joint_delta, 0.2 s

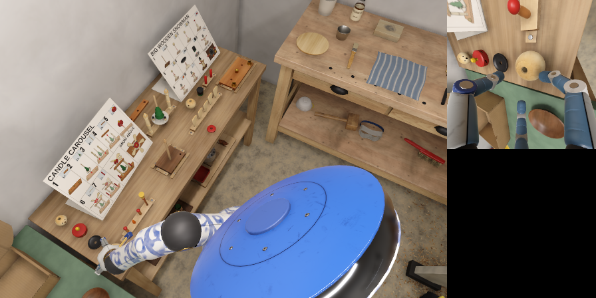R joints -75 37 -13 108 -43 20 -64, 371 446 70, 47 16 -87, -87 23 -43, 67, tips 0 -41 147, 36 21 147, -36 21 147. Torso joints 539. Base. Camera -103 286 1281, 39 -33 -86, -64 -76 0

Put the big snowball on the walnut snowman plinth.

R479479490514514532532501i500500500m499500500
